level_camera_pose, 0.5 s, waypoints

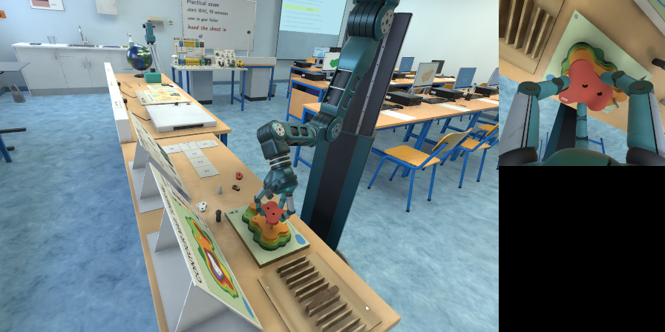R 117 484 589, 0 100 -1, -53 0 85, 55, tips 0 -29 152, 36 21 152, -31 18 152. Base. Camera 1407, 3 49 87, 100 -7 0
R529621397500600499447500585055t500500500i500500500m500500500 B500500500

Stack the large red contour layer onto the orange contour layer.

R529632397500600499447500585040t500504499i490496498m509498498
